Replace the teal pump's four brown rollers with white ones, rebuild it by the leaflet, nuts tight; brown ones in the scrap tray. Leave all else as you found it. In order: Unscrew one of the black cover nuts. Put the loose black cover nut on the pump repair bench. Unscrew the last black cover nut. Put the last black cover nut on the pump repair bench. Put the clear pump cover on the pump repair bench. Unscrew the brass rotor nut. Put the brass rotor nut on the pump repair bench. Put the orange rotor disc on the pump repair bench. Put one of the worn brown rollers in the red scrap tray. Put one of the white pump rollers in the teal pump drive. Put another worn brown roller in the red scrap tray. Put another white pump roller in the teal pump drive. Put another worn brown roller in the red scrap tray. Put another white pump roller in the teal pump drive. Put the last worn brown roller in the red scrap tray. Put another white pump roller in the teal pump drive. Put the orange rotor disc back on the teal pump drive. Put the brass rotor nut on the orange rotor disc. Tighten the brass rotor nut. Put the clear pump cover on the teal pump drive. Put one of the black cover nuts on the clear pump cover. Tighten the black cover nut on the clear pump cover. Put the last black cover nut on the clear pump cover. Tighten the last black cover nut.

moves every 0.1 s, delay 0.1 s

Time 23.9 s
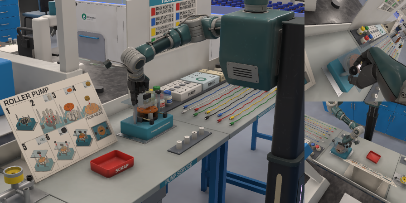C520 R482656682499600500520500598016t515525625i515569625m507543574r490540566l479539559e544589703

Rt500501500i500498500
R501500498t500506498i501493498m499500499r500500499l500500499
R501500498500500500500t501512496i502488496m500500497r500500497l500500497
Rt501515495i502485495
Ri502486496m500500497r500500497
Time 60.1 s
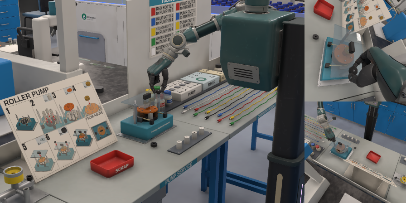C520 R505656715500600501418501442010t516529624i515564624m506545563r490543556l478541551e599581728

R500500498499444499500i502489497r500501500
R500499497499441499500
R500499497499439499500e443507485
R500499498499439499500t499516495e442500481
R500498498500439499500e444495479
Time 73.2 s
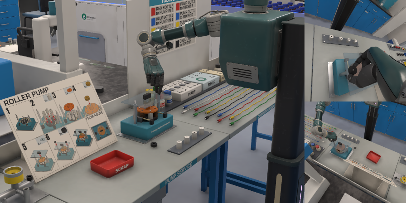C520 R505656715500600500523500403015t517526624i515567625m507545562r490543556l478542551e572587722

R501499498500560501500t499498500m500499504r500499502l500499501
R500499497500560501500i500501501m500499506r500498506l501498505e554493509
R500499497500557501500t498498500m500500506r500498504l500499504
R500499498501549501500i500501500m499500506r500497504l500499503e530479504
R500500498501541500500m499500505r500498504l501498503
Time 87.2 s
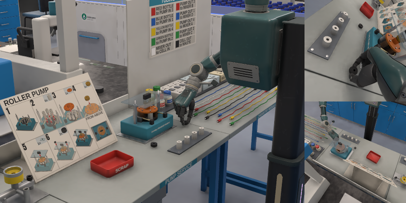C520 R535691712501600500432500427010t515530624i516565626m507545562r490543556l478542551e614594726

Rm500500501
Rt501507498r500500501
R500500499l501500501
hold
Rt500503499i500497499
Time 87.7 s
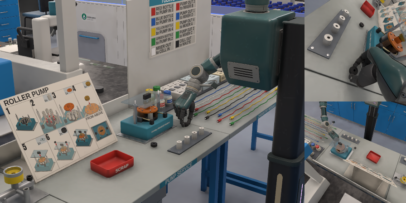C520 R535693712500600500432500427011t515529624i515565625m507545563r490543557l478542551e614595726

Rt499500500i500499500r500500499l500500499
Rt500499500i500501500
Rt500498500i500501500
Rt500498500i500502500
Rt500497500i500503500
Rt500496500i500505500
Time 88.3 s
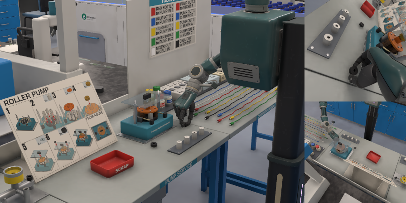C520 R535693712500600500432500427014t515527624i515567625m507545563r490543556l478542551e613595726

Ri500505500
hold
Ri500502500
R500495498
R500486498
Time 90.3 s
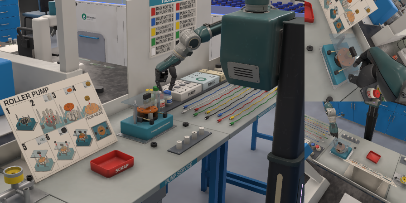C520 R510649703501600500400501505013t515527624i515567626m506543574r490540566l479539560e609577728

R463494487501537501500
R467496488501534500500
R473497490501527500500
R482502492501520500500
R489504495501513500500
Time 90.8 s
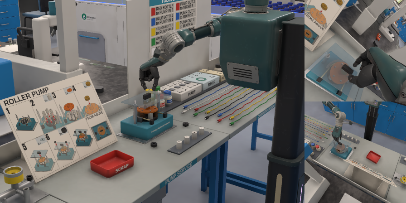C520 R495648698501600500414501551013t515527625i515567626m506543574r490540566l479539560e590585727

hold
hold
hold
R501506499500500500500
R501513500
R502517500
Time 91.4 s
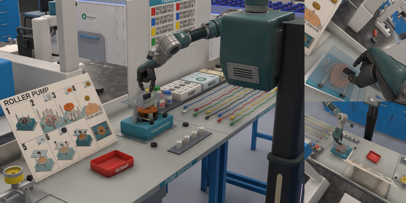C520 R493650698500600500419500558013t515527625i515567626m506543574r490540566l479539560e585588726

R501516499500500501500
R501510498
hold
hold
Rt500504500i500496500
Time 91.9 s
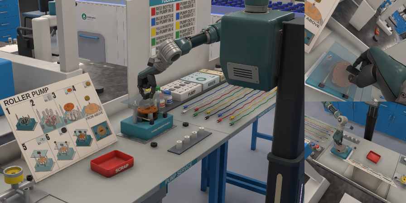C520 R494655698500600500419500558013t515527625i515567626m506543574r490540566l479539560e585590725

Rt500506500i500494500
Rt500506500i500493500
Rt500505500i501493500
Rt500505500
Rt500505500i500499500
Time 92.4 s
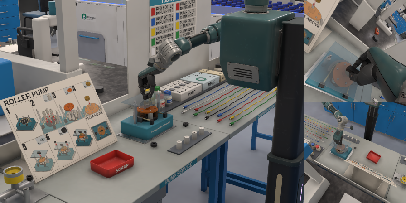C520 R494655698500600500419500558003t515533625i516560626m506543574r490540566l479539560e585590725

Rt500506498i501492497r500500499l500500499
R500500499t501511496i502485495m500500497r500500497l501500497
Rt501515494i503481493
Rt501516494m500500497r500500497l501501497
Rt501518493i503482493m500500497r500500497l501500497
Rm500500497r500500497l500500498
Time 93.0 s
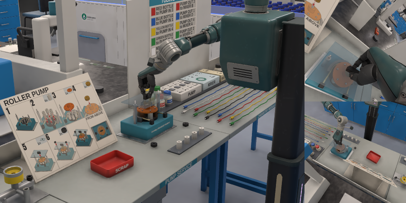C520 R494655698500600500419500558001t515534624i516558626m506543571r490540563l479539557e585590725

Rm500500497r500500497l500500498
hold
R500494498t502517494m500500497r500501497l500501498e499495500
R500486498e500491501
R500477498e501486502
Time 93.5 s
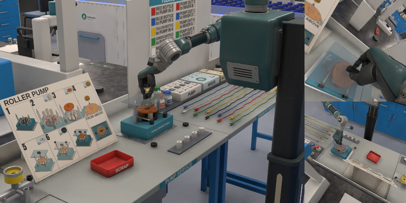C520 R494654698500600500419500558001t515535624i516558626m506544567r490540559l479540553e585590725

R499473500m500500497r499501498l500501498
R494476503
R486485509
R477496516m500501498r500502499l500501500
R468506522
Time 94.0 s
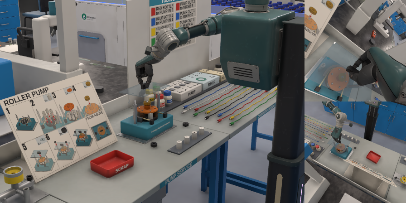C520 R488645702500600500419500558001t515535624i516558626m506544563r490542556l478541551e583584726

R463516526
R460523528e472510490
R461530527e469514487
R465537525e469517485
R471545521
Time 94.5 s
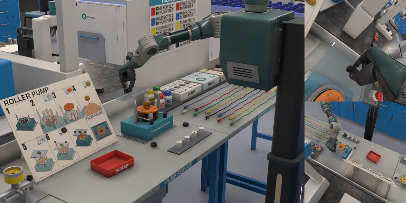C520 R471655714501600499419501558002t515535624i516558626m506545562r490543556l478542551e572588722

R479551516
R487553509
R494552504
R498546500e488524484
R500537499501500500500e490519486
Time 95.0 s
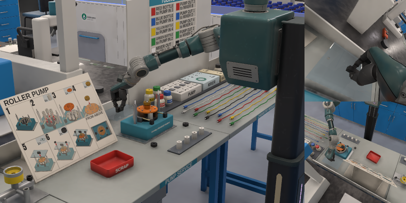C520 R462681720500600499419501558002t515535624i516558626m506545562r490543556l478542551e562601713

R500526498e492514489
R501517498e495510492
R501509499
R501503499
hold
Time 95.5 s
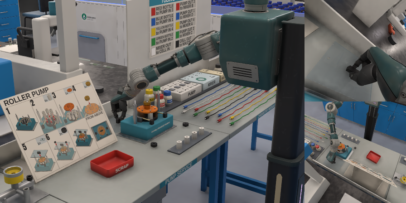C520 R462691720500600500419500558002t515535624i516558626m506545562r490543556l478542551e559607708

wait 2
Rt501509497i502491497
Rt501500500i500499500
Rt500499500i500501500
Rt500499500i500502500
Rt500498500
Rt500497500i499502500
Rt500493500i499508499m500499504r500498504l501498502
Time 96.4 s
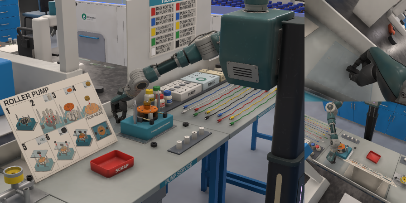C520 R462691720500600500419500558006t515532624i516561626m506545562r490543556l478542551e559607708

Rt500495500r500499504l500499503
Ri500505500m500499508r500498507l501498505
Ri500501500m500500504l500499504
R500495499m500500503r500500503
R500486499m500500502r500500502l500500502
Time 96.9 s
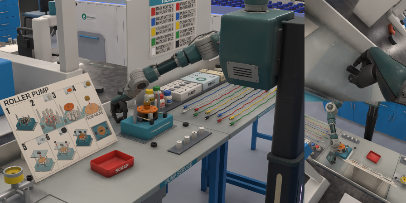C520 R462691720500600500419500558014t515527624i515568625m507543569r490541563l478540556e559608708

R502477498500503501500r500500502
R507470495500508501500m500500502l500500502
R514468489500516500500t500494500i500506500m500500502r500500502
R521467483500526499500m500500502l501500501e505488508
R526468479500533500500m500500502e501490505
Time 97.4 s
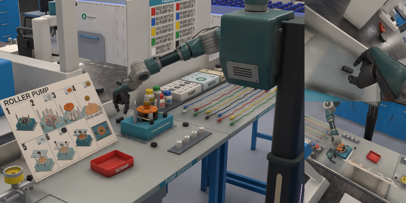C520 R466679718500600500428500570018t515524624i515570625m507543572r490541566l478540559e562603713

R528470477501537500500e497493501
R529472477501538500500e492497497
R530475476500539499500e489500494
R530476477500539499500e489502493
R529478476500538499500e489504492
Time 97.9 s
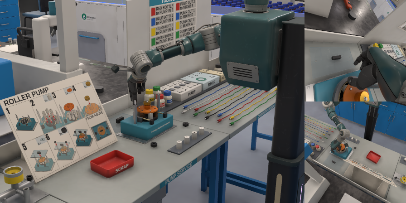C520 R482664707499600500491500600023t515521624i515574625m507543574r490541566l479540559e561600713

R527481478500535499500e490501493
R524484480500531499500e489493495
R519489485500525499500e489487497
R514495488500518499500e491487498
R508499492500511499500e493491498
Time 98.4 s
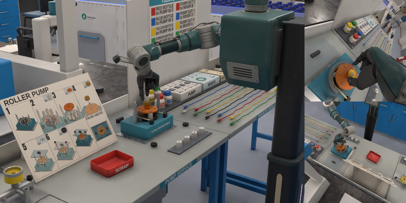C520 R492657699499600500536500593023t515521624i515574625m507543574r490541566l479540559e557598711

R504500496
hold
hold
hold
R500506499499500499500e497496499
R500512499e497496499
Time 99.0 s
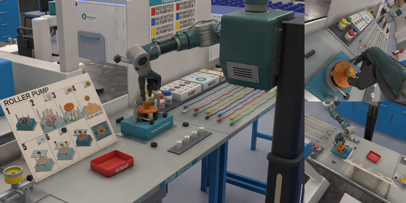C520 R494657698500600500542500591023t515521624i515574625m507543574r490541566l479540559e556596711

R500514499e496498498
R500513498
R500508498
hold
hold
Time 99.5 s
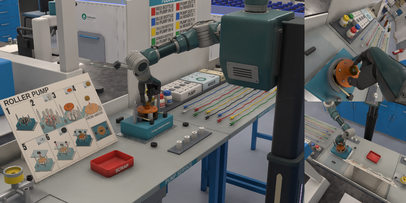C520 R494663698500600500542500591023t515521624i515574625m507543574r490541566l479540559e555596710

Rt500503500i500498500
Rt500505500i500496500
Rt500505500i500496500
Rt500504500i500496500
Rt500504500i500496500
Ri500496500
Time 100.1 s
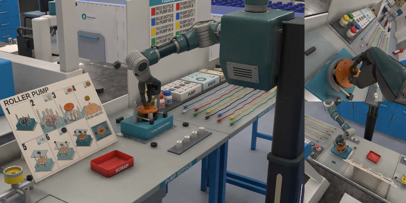C520 R494663698500600499542500591015t515526624i515569625m507543574r490541566l479540559e555596710

Rt499500500i500499500
Rt501506498i501493498m500500499r500500499
Rt501513496i502487496m500500497r500500497l500500497
Rt501516495i502484495
Rm500500497r500500497
Rt502516496m500500497r500500497l501500498
Ri502485496m500500497l501501498
Rm500500497r500500497l501501498
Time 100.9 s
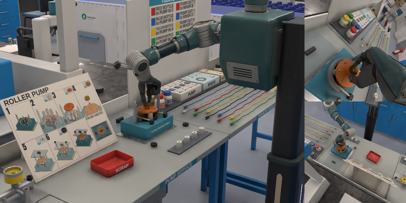C520 R494663698500600499542500591012t515528624i515567625m507543569r490541562l479540556e555596710

Rm500500497r500500497l500500498
hold
R500499499500488500500m500500497r500501497l500500498
R500499499500466500500
R500499499500448500500e528481522
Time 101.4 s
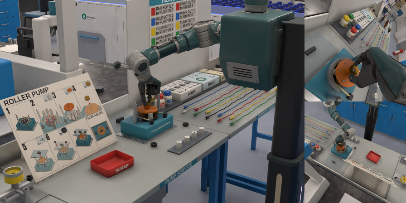C520 R494663698501600499537500593012t515529624i515567625m507543565r490541558l479540553e555595711

R501500499499441500500t501514496m500501499r499501499l500501499
R500500499499440500500e540479524
R500500499499440500500
R500500498499440500500e544481519
R500500498499440500500
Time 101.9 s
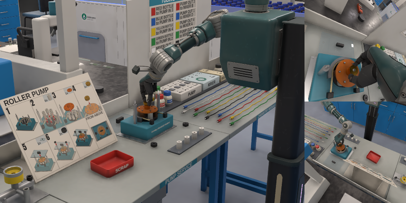C520 R494663698501600500445501583012t516528624i515567625m507544563r490542557l478541551e572586722

R500500498498443500500e534480511
R501500498498450500500
R501501497498455501500
R501500497499463501500
R500500498499472501500e485468495
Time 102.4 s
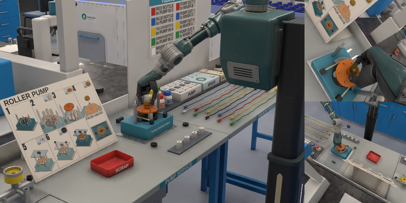C520 R494663698501600500400501506012t515528624i515567625m507544563r490542557l478541551e585576727

R500500498499478500500e483474494
R500500499500481500500e494493498
R500500498500481500500
R500500497500480500500t500516496m500501499r500501499e512532505
R500500497500475500500
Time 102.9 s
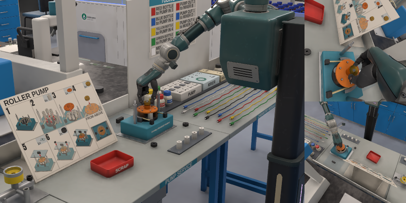C520 R493663698500600500407500463012t516528624i515566625m507544563r490542557l478541551e583572726

R500500497500467500500e508551500
R500500497499461500500e501551496
R501500498499455500500
R501500498499447499500
R500500498500441499500
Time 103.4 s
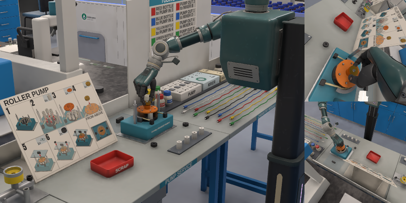C520 R493663698500600500439500421013t515527624i515566625m507545562r490543556l478541551e583590725

R500500498500439500500
R501499498500439500500e444502473
R501499498500439499500i502487496
R500499498500447499500t500508498i501494498e453493471
R500499499500461499500t500499500i500501500
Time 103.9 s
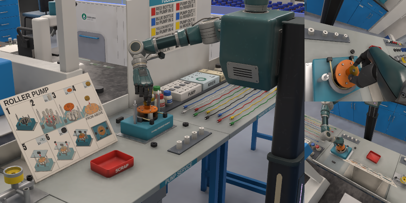C520 R493663698499600499536500407013t515527624i516566625m507545562r490543556l478541551e559593714

R501499499501491499500
R501500499502525499500t499498500i500501500
R502500500502550499500t499498500i500502500e536501524
R502500500501558500500t500497500i500503500
R502499499501560500500t500497500
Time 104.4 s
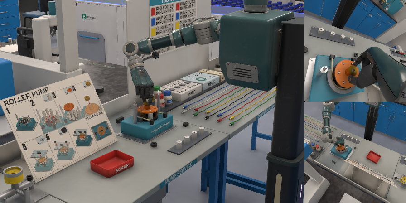C520 R493663698500600500525500403018t515524625i516569625m507545562r490543556l478541551e564592717

R501499498501560500500t500497500i500502500m500499503r500499502l500499502e553497523
R500499498501557500500m500498507r500499504l501497503
R500500498501553501500i500501501m500499508l500498505e538486514
R500500499501548501500t500500499m499499507r500499506l500499503e529477511
R500499499501539501500t500501500i500501500m499500505l500500502
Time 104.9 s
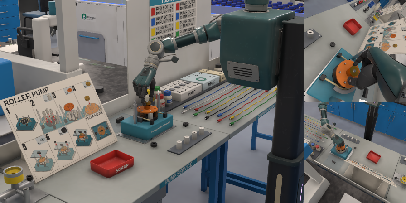C520 R494663698501600500441501419021t515521625i516571625m507543569r490542559l479539554e582590725

R500499499501531501500r500499505l501500502
R500499498500526501500r500500502
R500499498500525501500m500500501r500500502l501500502e499477501
R500499498500525500500l500500502
R500499498501525500500
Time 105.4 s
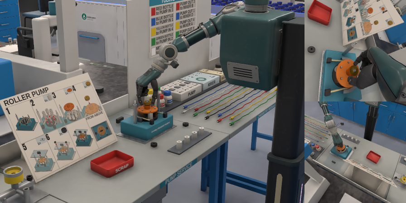C520 R494663698500600500407500463021t515522625i516572625m506543573r490541565l479539558e587578727

R501500498501525500500
R501500498500525500500
R500499499500525500500e502513500
R499499499501532500500
R499499498501544500500
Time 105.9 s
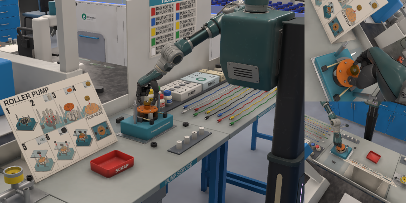C520 R494663698501600499400501504021t515522625i516572625m506543574r490541566l478539559e587579727

R500500498501554500500e478523493
R500499499502558500500
R499499499502559500500e457518484
R499500498502560500500
R500499498501560500500e455518477
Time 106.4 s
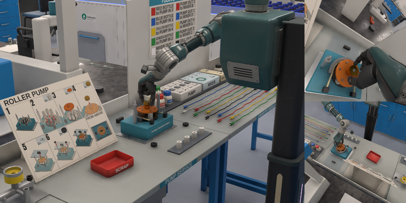C520 R494663698500600499440501580021t515522625i516572625m506543574r490541566l478539559e576589723

R501500498501560499500
R501499499501554499500t500505500i500496500
R501501497500545498500e472509480
R501500498500530499500t499505500i499496500e479497487
R501499499501515499500t499504500i499496500
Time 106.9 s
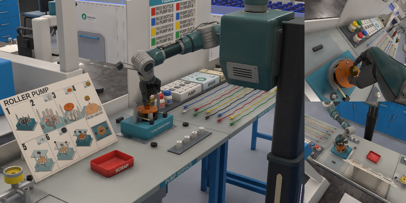C520 R493663698500600499529501596016t515525625i516570625m506543574r490541566l478539559e558598712

Rt500501500i500499500
Rt501507498i501494498m500500499r500500499
Rt501514496i501488497m500500497r500500497l501501498
R500500498500496500500t501518495i502484496
R500499499499477500500i502485496m500500497r500500497l501501497
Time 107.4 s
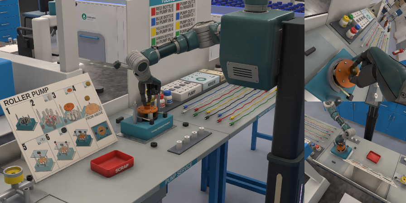C520 R494663698500600500542500591012t515528624i515567625m506543572r490541564l479539558e555596710

R500499499499456500500t501517495i502484495m500500497r500500497e522482519
R501499499499443500500m500500497l500500498
R501500499499440500500m500500497r500500497l500500498
R501500499499440500500m500500497l500500498e543482523
R500500498499440500500
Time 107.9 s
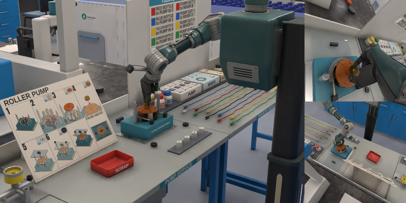C520 R494663698501600500454501589012t516528624i515566625m506543567r490541560l479540554e571588721

R500500498499440500500m500500497r500501497l500501498e543481517
R501500498499441501500
R501500498498446501500e526478508
R501500498498453500500m500501499r500501498l500501498
R500500498499459500500
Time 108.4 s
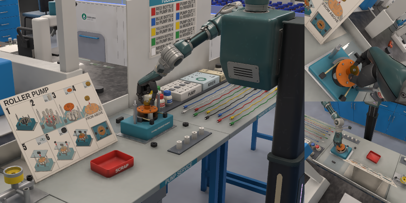C520 R494663698501600500402501521011t516529624i515567625m506543564r490541557l478541552e585580726

R500500498499467501500
R500500499499475501500
R500500499499479500500e491488497
R499500499500480500500
R500500498500479500500
